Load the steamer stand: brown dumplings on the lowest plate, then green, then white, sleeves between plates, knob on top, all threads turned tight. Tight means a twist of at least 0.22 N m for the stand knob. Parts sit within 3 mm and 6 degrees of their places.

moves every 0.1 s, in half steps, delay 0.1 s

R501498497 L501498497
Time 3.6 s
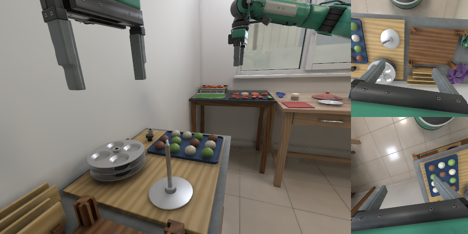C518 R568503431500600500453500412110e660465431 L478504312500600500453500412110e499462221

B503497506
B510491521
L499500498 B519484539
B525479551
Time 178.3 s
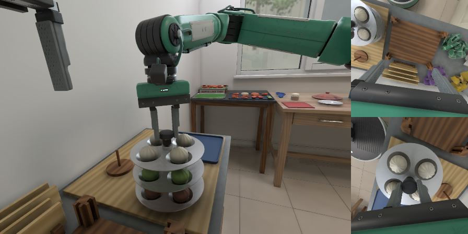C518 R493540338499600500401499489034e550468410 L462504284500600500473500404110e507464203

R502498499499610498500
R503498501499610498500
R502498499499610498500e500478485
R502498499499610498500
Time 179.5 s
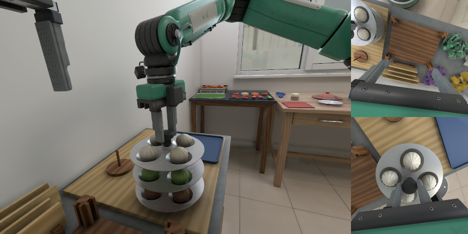C518 R493540338500600499578500563034e553449400 L462504284500600500473500404110e507464203

R502498504502610499500
R503498503502610499500
R503498503502594499510
R503498503502518499500
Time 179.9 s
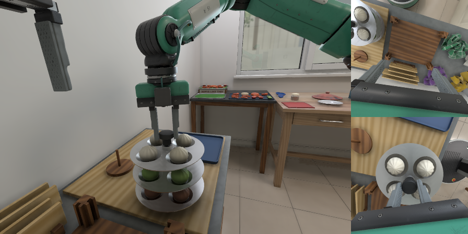C518 R493540338499600499599500487034e555443395 L462504284500600500473500404110e507464203

R503498503502436499500
R502500504500398500500e490534522
R501500502500390500500
R504498498500390500500
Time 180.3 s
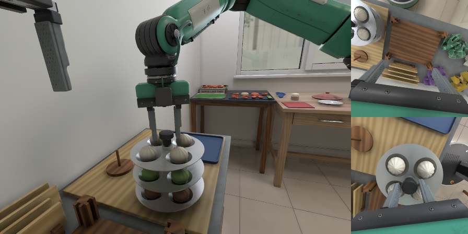C518 R493540339500600500595500531044e554448399 L462504284500600500473500404110e507464203

R504498498500390500500
R503498501500392500500
R503498501498392501500
R503498501498390501500e493530514
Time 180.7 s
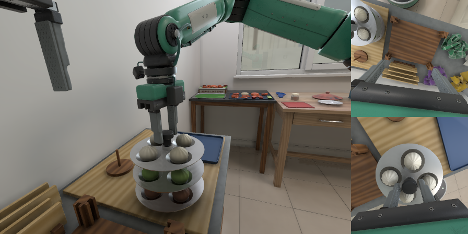C518 R493540338500600500542500591044e552456404 L462504284500600500473500404110e507464203

R503500501498390501500
R502498499498390501500
R502498499500390500500
R502498499501390502500e494522507
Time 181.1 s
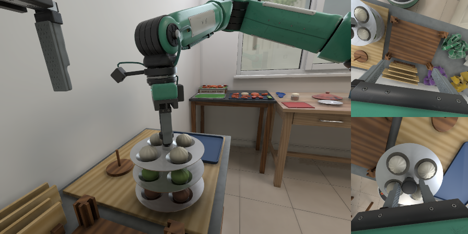C518 R493540338500600500462500593044e551462407 L462504284500600500473500404110e507464203

R502498499499390503500
R504500500498392501500
R503500501500390500500
R503498501500390500500e495520502
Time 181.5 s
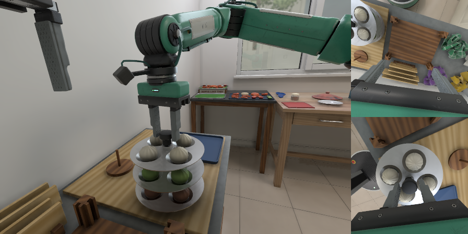C518 R493540338500600500407500536044e550467409 L462504284500600500473500404110e507464203

R503498501500390500500
R504498498500390500500
R504498500500390500500
R503498501498390501500e495522502
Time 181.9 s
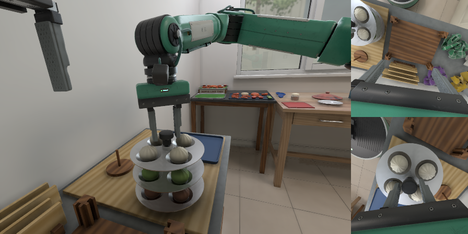C518 R493540338500600500410500455044e550471410 L462504284500600500473500404110e507464203

R503500501500390500500
R503498501500390500500
R503498501500390500500e496518502
R503498501500390500500
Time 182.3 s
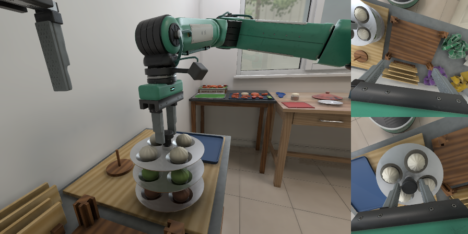C518 R493540338500600500472500404044e550475412 L462504284500600500473500404110e507464203

R502498499500390500500
R502498499498390501500e496516500
R503500501500398500500
R503498501500436500500
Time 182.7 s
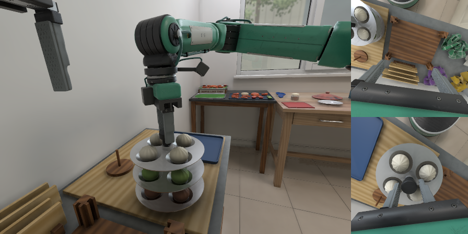C518 R493540338500600500551500414044e549478412 L462504284500600500473500404110e507464203

hold
hold
hold
R503498501500546500460
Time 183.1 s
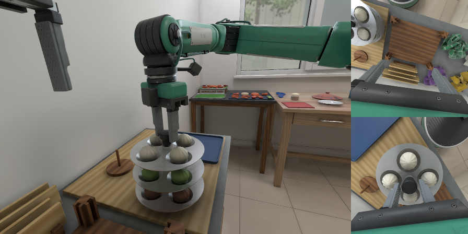C518 R493540338500600500566500425044e549478412 L462504284500600500473500404110e507464203

R503498501500592500460e500488496
R503498501500608500464
R503498501500608500500
R503498501500610500500
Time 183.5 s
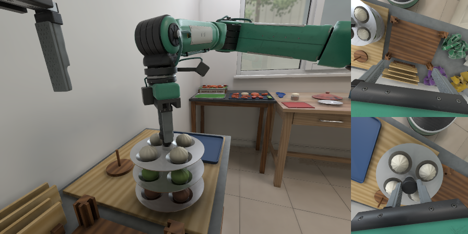C518 R493540338500600500508500400034e550475412 L462504284500600500473500404110e507464203

R503498501502610499500e499484492
R503498501502610499500
R503498501502610499500
R503498501502610499500e497484488
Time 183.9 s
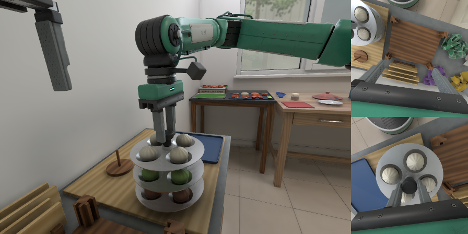C518 R493540338500600499441499419033e550473411 L462504284500600500473500404110e507464203

R503498501502610499500
R503498501501612497500
R503500501501610497500e499480487
R503500501501610497500
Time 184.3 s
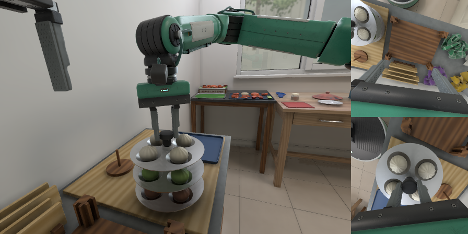C518 R493540338499600499400499499033e551467410 L462504284500600500473500404110e507464203

R503500501501610497500
R503500501501610497500
R503500501499610498500e501478487
R503500501499610498500
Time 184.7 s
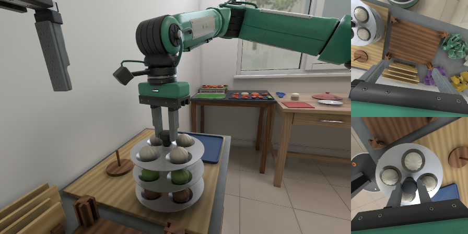C518 R493540338499600500431499573033e551462408 L462504284500600500473500404110e507464203

R503500501499610498500
R503500501499610498500
R503500501499610498500
R503500501500610500500e502474484
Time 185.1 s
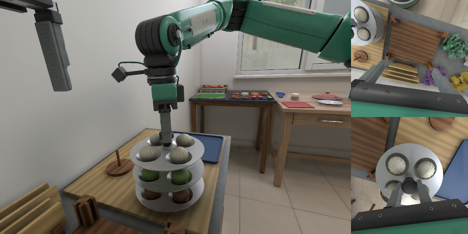C518 R493540338500600500507500600033e552457405 L462504284500600500473500404110e507464203

R503500503500610500500
R503500501500610500500
R503500501500610500500e503472477
R503500503500610500500
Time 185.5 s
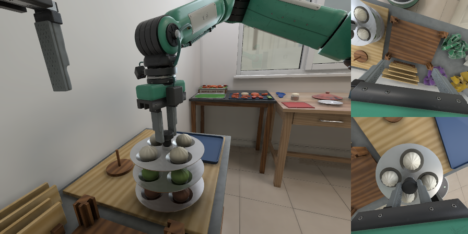C518 R493540338500600500578500563033e553450401 L462504284500600500473500404110e507464203

R503500503502608499500
R503500503502610499500
R503500503502596499510
R503500503502518499500
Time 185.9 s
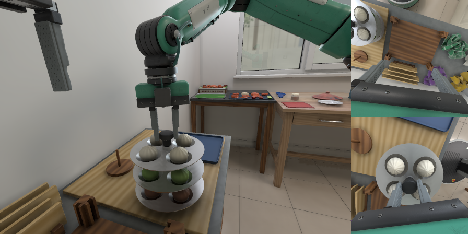C518 R493540338500600499599500487033e554444396 L462504284500600500473500404110e507464203

R501498502500436500500
R501498502500396500500
R503498501500390500500e492534521
R504498498500390500500
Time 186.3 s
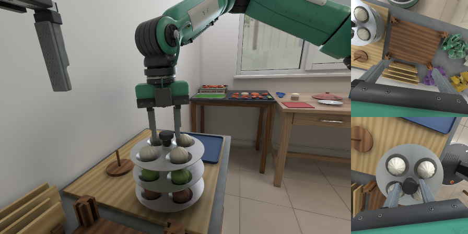C518 R493540338500600500595500531043e553449400 L462504284500600500473500404110e507464203

R504498498498390501500
R503498501498390501500
R503498503498390501500e492532517
R503498501500390500500
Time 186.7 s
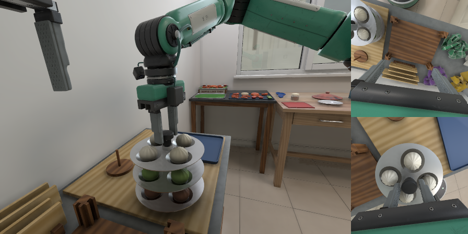C518 R493540338500600500551500586043e552455404 L462504284500600500473500404110e507464203

R502498499501390502500
R502500499498390501500
R503498501498390501500e494528511
R503498501498390501500
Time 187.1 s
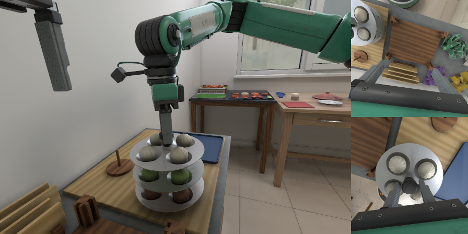C518 R493540338500600500462500592043e551462408 L462504284500600500473500404110e507464203

R502498499500390500500
R503500501500390500500e493526503
R503500501498390501500
R503498501498390501500
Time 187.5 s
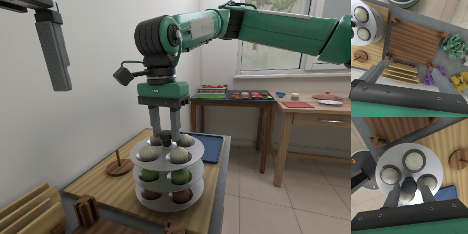C518 R493540338500600500406500535043e550467409 L462504284500600500473500404110e507464203

R503498501500390500500e495520504
R503498501500392500500
R502498499498390501500
R502500499498390501500
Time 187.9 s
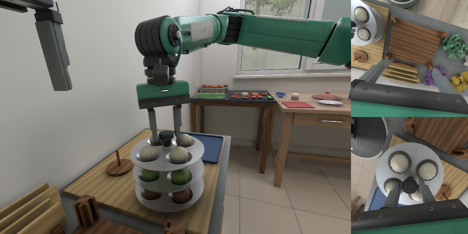C518 R493540338500600500411500455043e550472411 L462504284500600500473500404110e507464203

R503498501500390500500e496516500
R503498501501390502500
R504498498500390500500
R504498498500390500500
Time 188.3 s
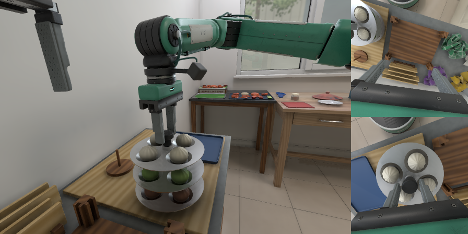C518 R493540338500600500472500404043e549475412 L462504284500600500473500404110e507464203

R501498502498390501500e498512501
R503500501500392500500
R503498501500398500500
R502498499500436500500
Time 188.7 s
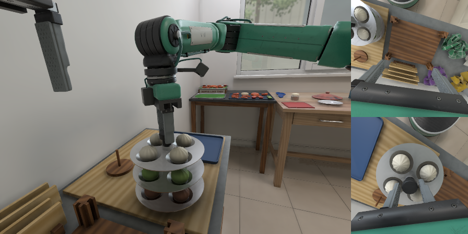C518 R493540338500600500551500414043e549478412 L462504284500600500473500404110e507464203

R503498501500476500500
hold
hold
R502498499500546500460
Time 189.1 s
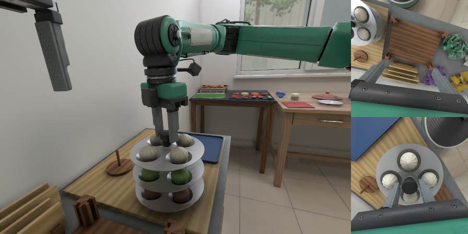C518 R493540338500600500567500425043e549479412 L462504284500600500473500404110e507464203

R502498499500592500460e501486497
R503498501501610502460
R503498501501610502500
R503498501500610500500
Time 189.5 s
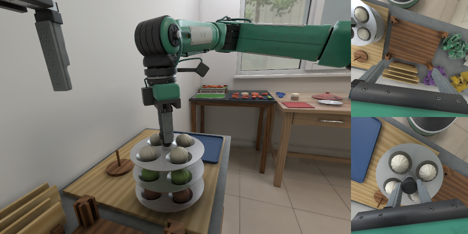C518 R493540338500600500509500400034e550476412 L462504284500600500473500404110e507464203

R503498501502610499500
R502498499502612499500e498482490
R502498499502610499500
R502498499502610499500
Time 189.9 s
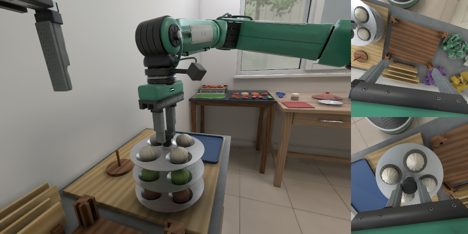C518 R493540338500600499441499420034e550473411 L462504284500600500473500404110e507464203

R503498501502610499500e500482491
R503498501501610497500
R503498501501610497500
R503498501501610497500e499480487
